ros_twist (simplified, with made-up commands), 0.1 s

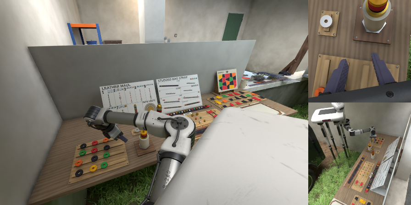R 668 -338 889, -9 -46 -88, -98 19 1, 44. Base. Head -51 30. Camera 227 -70 1392, 55 -67 -50, -77 -63 0

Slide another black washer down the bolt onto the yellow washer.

twist: {linear: {x: 0.156, y: 0.115, z: -0.088}, angular: {x: 0.00, y: 0.00, z: 0.00}}
gripper: {position: 0.044}
cmd_vel: {linear: {x: 0.000, y: 0.000}, angular: {z: 0.00}}
head: {pan: 0.00, tilt: 0.00}
